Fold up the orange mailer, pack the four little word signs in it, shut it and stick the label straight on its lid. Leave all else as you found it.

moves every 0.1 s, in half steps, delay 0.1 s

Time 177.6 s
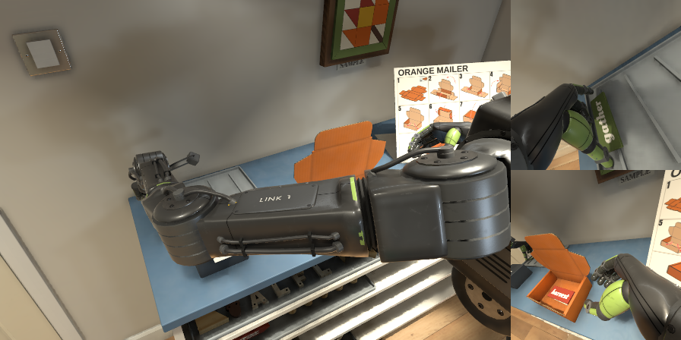C535 R601622430427558463455500589037t515521624i521572626m503572626r488572622l473575609e716575400 L428649417500600500552500415075t510518620i522384620m506471589r490460566l479461560e474583331

L500514497
L502512499
L500506497m500500499
hold
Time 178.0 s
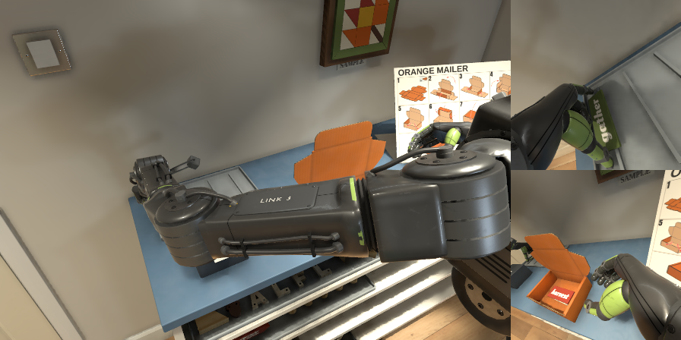C535 R601622430427558463455500589037t515521624i521572626m503572626r488572622l473575609e716575400 L428652417500600500552500415075t510518620i522384620m506471588r490460566l479461560e474584332

Lm500499499
Lm500499499
L500498500m500500499
Lm500500498
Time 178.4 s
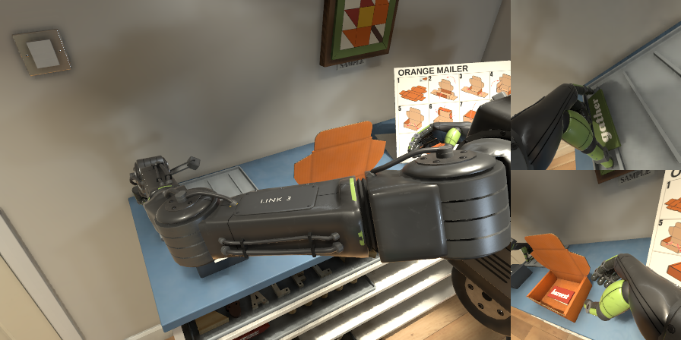C535 R601622430427558463455500589037t515521624i521572626m503572626r488572622l473575609e716575400 L428652417500600500552500415076t510518620i522384620m506470587r490460566l479461560e474584332

hold
Lt501495502i500505502
Lt501496501m500499498
Lt501497501i500505502
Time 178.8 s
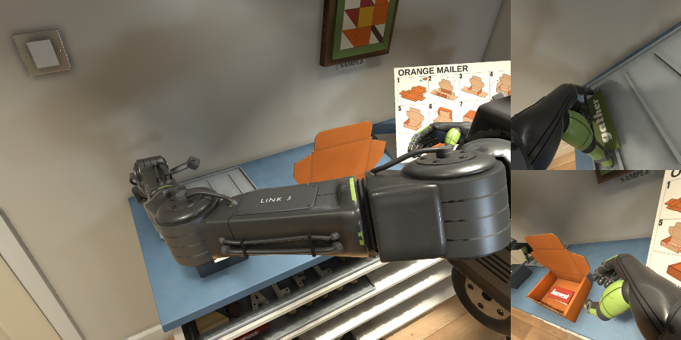C535 R601622430427558463455500589037t515521624i521572626m503572626r488572622l473575609e716575400 L428652417500600500552500415071t511515622i522388621m506470584r490460566l479461560e474584332

Lt501502499i500505502
Lt498501499i500505502m500500498
Lt498501500i500505502
Li499505502
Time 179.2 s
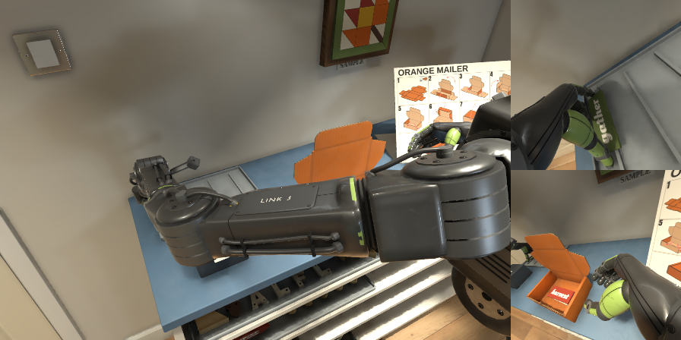C535 R601622430427558463455500589037t515521624i521572626m503572626r488572622l473575609e716575400 L428652417500600500552500415071t510517620i522392623m506470582r490460566l479461560e474584332

Li499505502m500499499
hold
Lm500499499
Lt501498501m500499499
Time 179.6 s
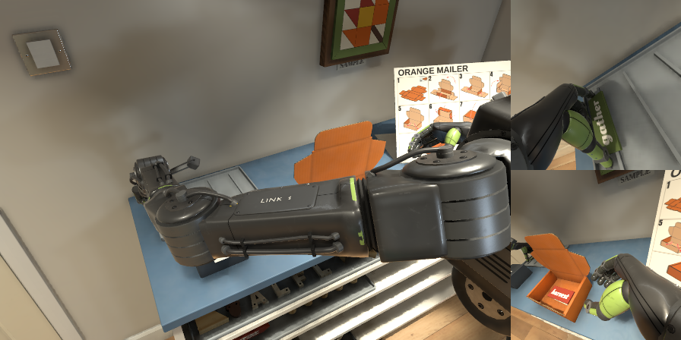C535 R601622430427558463455500589037t515521624i521572626m503572626r488572622l473575609e716575400 L428652417500600500552500415072t509518620i521394624m506469581r490460566l479461560e474584332

Lm500500498
Lm500500498
hold
hold
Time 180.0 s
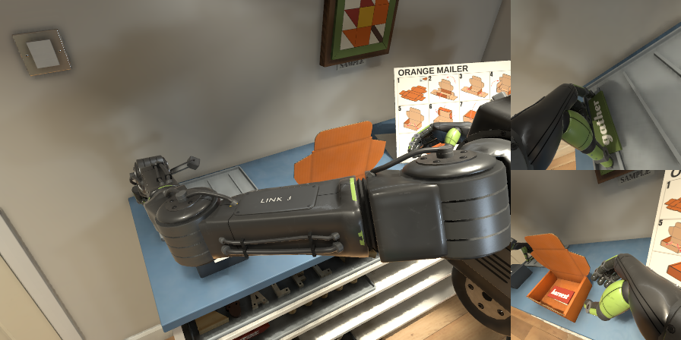C535 R601622430427558463455500589037t515521624i521572626m503572626r488572622l473575609e716575400 L428652417500600500552500415071t510517621i521393624m506468578r490460566l479461560e474584332

L500496497
L502490499
L502482499
L502474499m500499499
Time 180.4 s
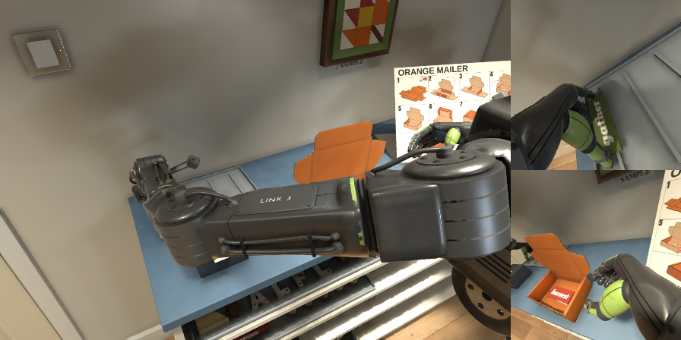C535 R601622430427558463455500589037t515521624i521572626m503572626r488572622l473575609e716575400 L428651417500600500552500415070t510517621i521395624m506468578r490460566l479461560e474583331

L500462497i500503501e493478490
L502450499e492474489
L502456499m500499499e494480492
L502478499
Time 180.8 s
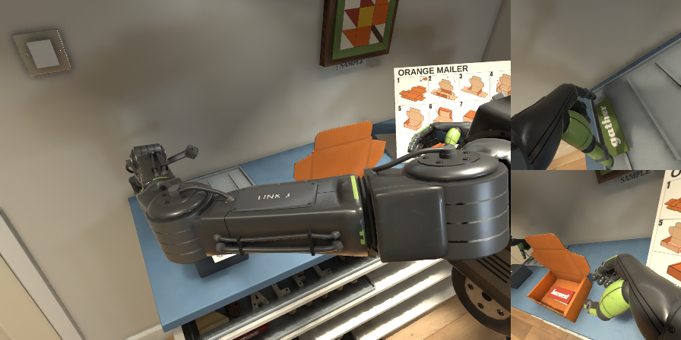C535 R601622430427558463455500589037t515521624i521572626m503572626r488572622l473575609e716575400 L428642417500600500553500415068t510516621i521398625m506467577r490460566l479461560e472579329

Lm500499499
L500498500m500499498
hold
hold
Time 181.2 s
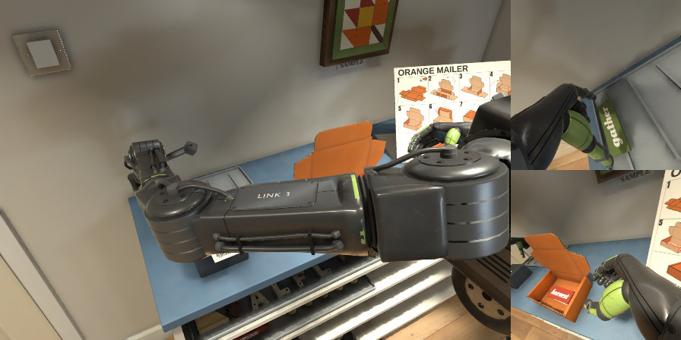C535 R601622430427558463455500589037t515521624i521572626m503572626r488572622l473575609e716575400 L428642417500600500552500415069t510516621i521398625m506466575r490460566l479461560e472579329

L502498499500484500500t505489503i503508500m499495524
L503498498500468500500t505485503i503512500m500470551
L503496498500460500500t504486502i502510499
L502496496500460500500t501489501i500510500
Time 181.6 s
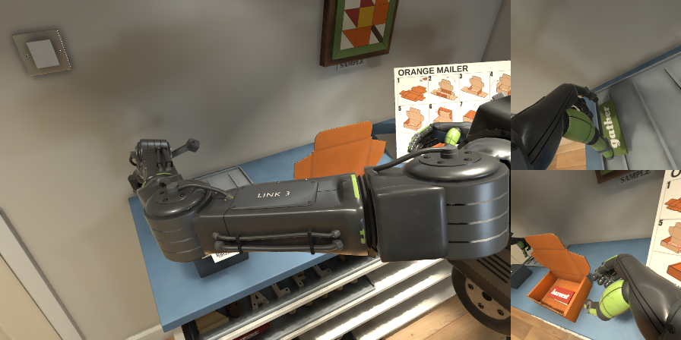C535 R601622430427558463455500589037t515521624i521572626m503572626r488572622l473575609e716575400 L428642417501600500568500426061t515503624i524410625m505443622r490460566l479461560e472578329

L503498498500460500500i500512500
L503498498498460501500i500512500
L504498499498460501500t500497499i500512500
L503498498500462500500t500492499i500512500
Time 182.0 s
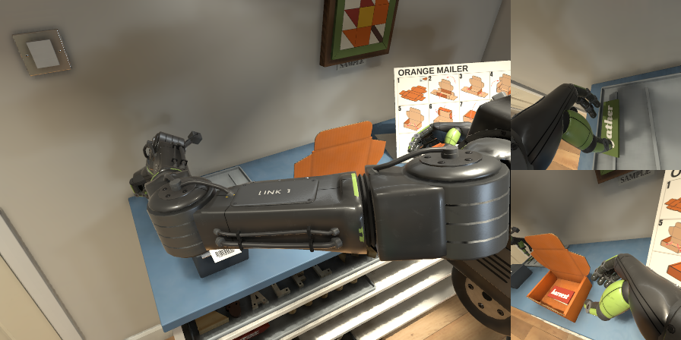C535 R601622430427558463455500589037t515521624i521572626m503572626r488572622l473575609e716575400 L428642416500600500586500450050t515495625i524424625m506436626r490460566l479461560e473579332

L503496498500462500500t500490500i500512500
L502496496500460500500t500488500i500506500
L503496498500460500500t500487500i500503500
L503498498498460501500t500487500i500501500
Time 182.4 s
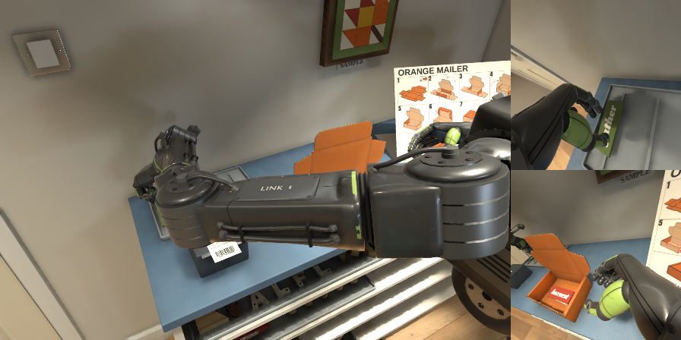C535 R601622430427558463455500589037t515521624i521572626m503572626r488572622l473575609e716575400 L429641416500600500597500477031t515481625i524435626m506436626r490460566l479461560e475580337

L504498499498460501500t500497499i500502499m500501499e512498538
L502496499500462500500t500494498i500504499m500503498r500499499l500499499
L500496497500462500500t500497500i500501500m500501500r500499500l500499500
L502496496500460500500t501490498i499503499m500503499r500500499l500500499
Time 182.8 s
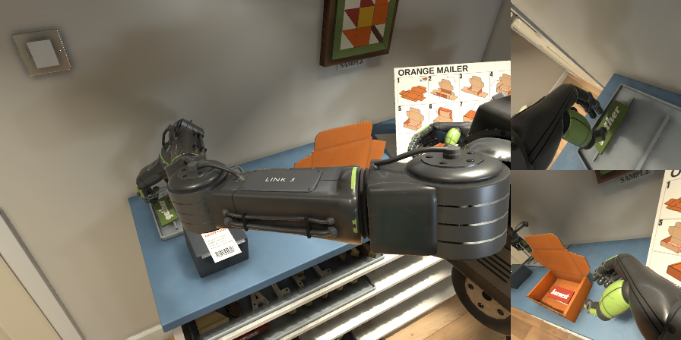C535 R601622430427558463455500589037t515521624i521572626m503572626r488572622l473575609e716575400 L429641416500600500600500506020t515473624i524438625m506438624r490459565l479461559e477580345

L503496498500460500500t501486497i499505498m500505498r500500497l500500497
L503496498498462501500t500500501i500498501m500497501r500500501l500501500
L503498498498462501500t500502501i500498501m500498501r500500501l500500501
L503498498500464500500t499506502i501496501m500495501r500500502
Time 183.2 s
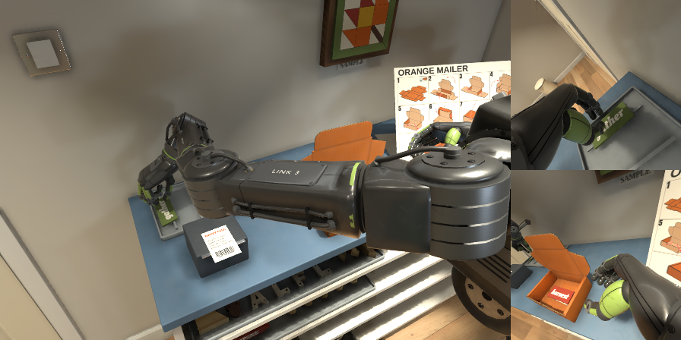C535 R601622430427558463455500589037t515521624i521572626m503572626r488572622l473575609e716575400 L430641416500600500594500535015t516468624i523438625m506438625r490460565l479461559e482580354

L502498499500478500500l500500501
Lm500498501
hold
L500498497500500500500
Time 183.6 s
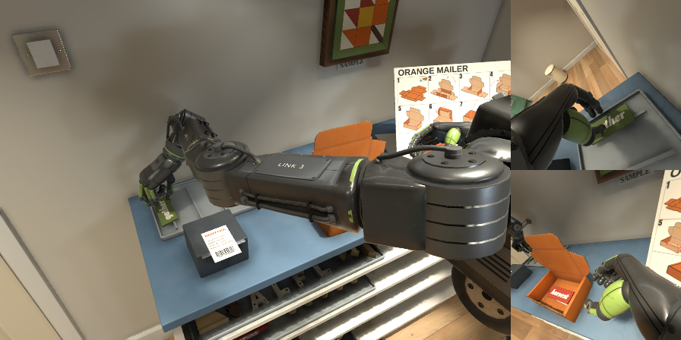C535 R601622430427558463455500589037t515521624i521572626m503572626r488572622l473575609e716575400 L430641416500600500590500544019t515470624i524436625m506435626r490460566l478461560e484580358

L500500497
L506512501499500506500
L510524503497500510500
L508526504
